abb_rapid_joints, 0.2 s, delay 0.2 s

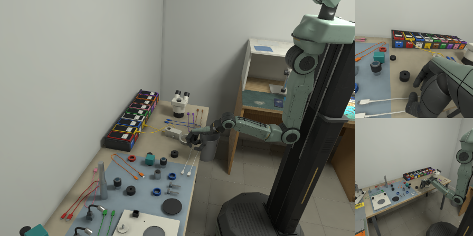R joints 4 -13 119 -13 -65 54, 528 -42 831, 31 27 -91, 65 -76 0, 5, tips 22 39 129, 24 74 131, 8 53 90, -13 48 80. Torso joints 665. Base. Camera 780 1129 1745, -11 -85 -52, -99 9 6
MoveAbsJ [4.1,-12.8,119.2,-12.7,-65.3,54.5], vmax, fine, tool0;
g_MoveTo 5.3;
Set_thumb [22.4,39.1,128.6];
Set_index [23.6,74.5,130.8];
Set_middle [7.8,52.5,89.6];
Set_ring [-13.3,48.4,79.9];
Set_torso [665.1];
Set_base [0.0,0.0,0.0];

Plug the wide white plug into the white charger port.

MoveAbsJ [7.4,-11.9,116.8,2.7,-61.3,34.9], vmax, fine, tool0;
g_MoveTo 5.4;
Set_thumb [22.3,38.9,129.2];
Set_index [24.0,73.5,130.3];
Set_middle [7.7,52.7,89.9];
Set_ring [-13.3,48.6,79.4];
Set_base [0.1,0.0,0.0];
